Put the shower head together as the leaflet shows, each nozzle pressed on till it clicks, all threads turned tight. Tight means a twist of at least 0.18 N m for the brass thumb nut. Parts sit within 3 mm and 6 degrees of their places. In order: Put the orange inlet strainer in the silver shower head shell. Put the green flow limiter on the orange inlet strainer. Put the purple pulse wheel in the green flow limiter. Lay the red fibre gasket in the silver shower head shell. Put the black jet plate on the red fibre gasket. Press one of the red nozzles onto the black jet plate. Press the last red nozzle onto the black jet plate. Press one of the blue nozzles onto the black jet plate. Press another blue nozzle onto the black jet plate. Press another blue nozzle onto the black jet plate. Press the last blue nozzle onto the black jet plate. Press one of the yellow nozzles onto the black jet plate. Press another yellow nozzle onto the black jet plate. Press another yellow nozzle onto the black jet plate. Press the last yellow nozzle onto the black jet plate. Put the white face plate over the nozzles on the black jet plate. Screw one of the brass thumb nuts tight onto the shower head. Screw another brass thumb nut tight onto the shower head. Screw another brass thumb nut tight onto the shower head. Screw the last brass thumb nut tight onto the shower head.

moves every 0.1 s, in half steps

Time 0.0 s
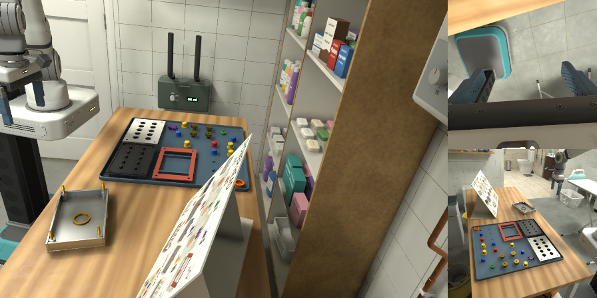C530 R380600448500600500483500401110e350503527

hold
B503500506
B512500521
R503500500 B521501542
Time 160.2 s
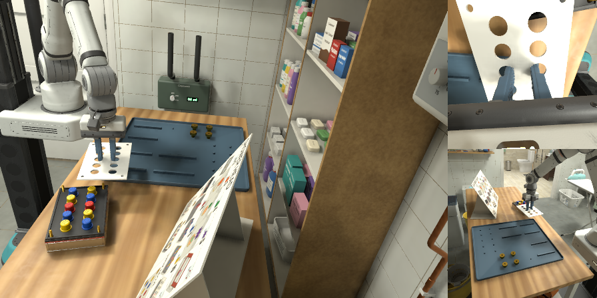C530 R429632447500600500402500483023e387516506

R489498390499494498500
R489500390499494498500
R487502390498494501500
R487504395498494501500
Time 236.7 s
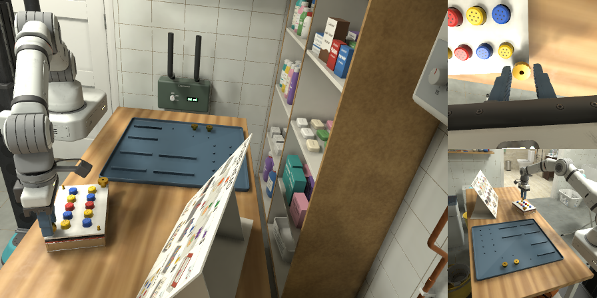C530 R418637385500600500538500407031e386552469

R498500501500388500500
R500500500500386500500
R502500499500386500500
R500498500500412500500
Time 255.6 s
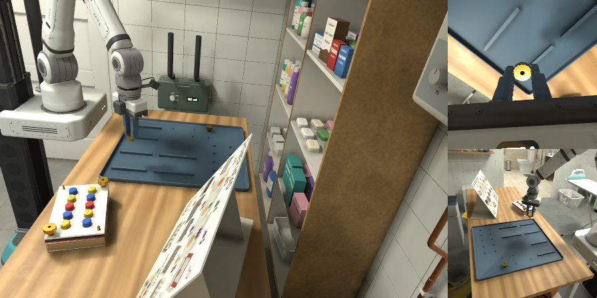C530 R438626476500600500579500438023e386508525

R443492406498452501500
R441492407500452500500
R441494407500452500500
R441494407498452501500
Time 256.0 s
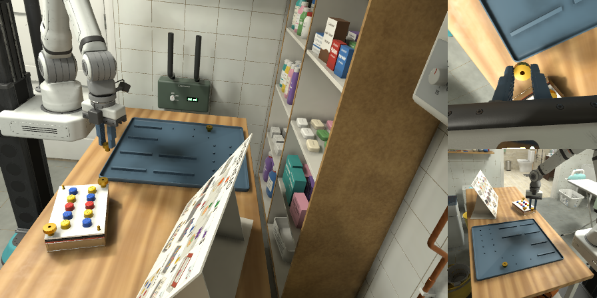C530 R426625456500600501595500469023e382510516

R441496407498452501500
R441496407500452500500
R442498409500452500500
R444500412498454501500
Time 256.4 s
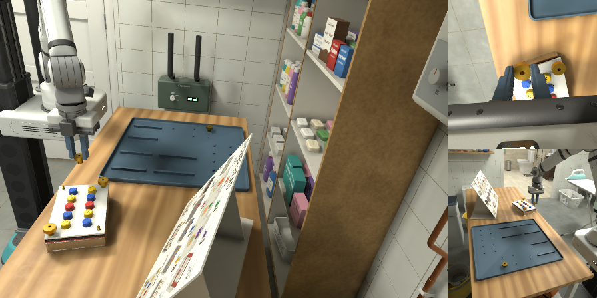C530 R414624437500600501600500503023e379513506

R454504425498460501500
R462508441498468501500
R479506466500482500500
R493502488500494500500
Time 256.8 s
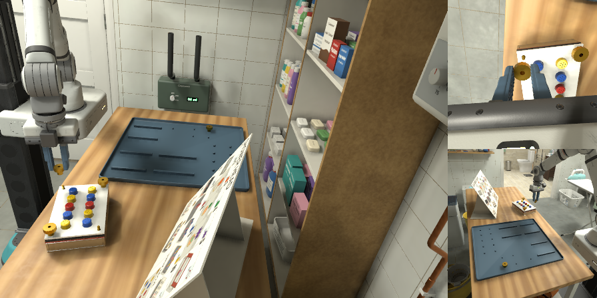C530 R407626426500600501598500522023e377517499

hold
hold
hold
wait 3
R502518499
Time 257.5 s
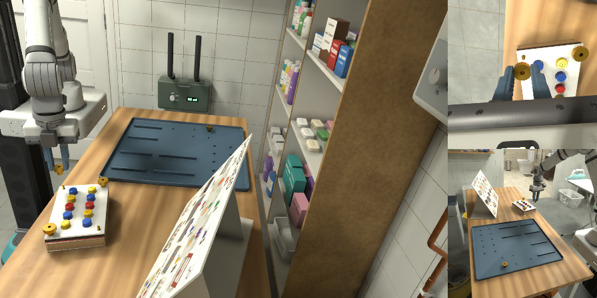C530 R407626426500600500598500522023e377517498

R503534498500498500500
R503538498
R502530499
R500522500
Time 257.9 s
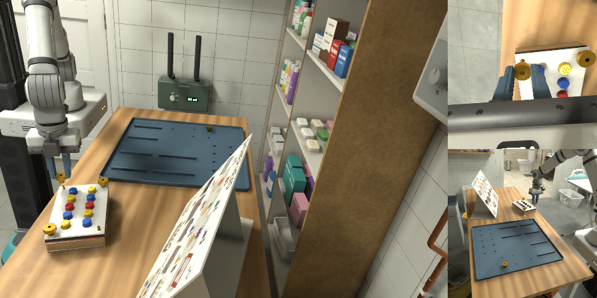C530 R408632426500600500597500523023e379520495

R500520500
R500516500
R500514500
hold
